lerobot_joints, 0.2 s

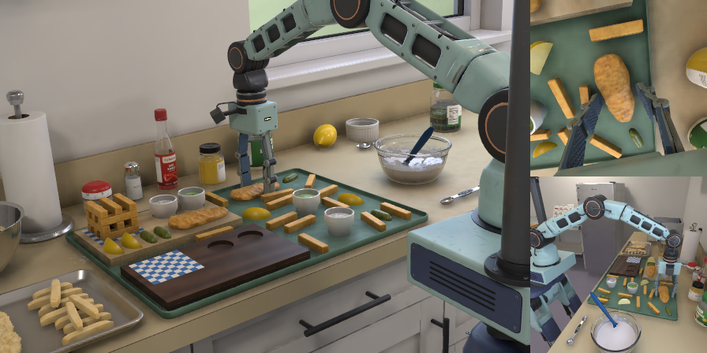R joints -5 59 4 57 -4 64 -92, 682 79 27, 0 0 -100, 98 19 0, 66. Torso joints 410. Base. Camera -625 803 541, 82 -47 -32, -51 -86 -6
{"j1.pos": -5.0, "j2.pos": 59.3, "j3.pos": 4.2, "j4.pos": 56.6, "j5.pos": -4.2, "j6.pos": 64.2, "j7.pos": -91.7, "grip.pos": 48, "t1.pos": 409.8, "forward.pos": 0.0, "left.pos": 0.0, "turn_left.pos": 0.0}

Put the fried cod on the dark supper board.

{"j1.pos": -5.0, "j2.pos": 59.2, "j3.pos": 4.2, "j4.pos": 56.6, "j5.pos": -4.2, "j6.pos": 64.3, "j7.pos": -91.7, "grip.pos": 35, "t1.pos": 409.8, "forward.pos": 0.0, "left.pos": 0.0, "turn_left.pos": 0.0}
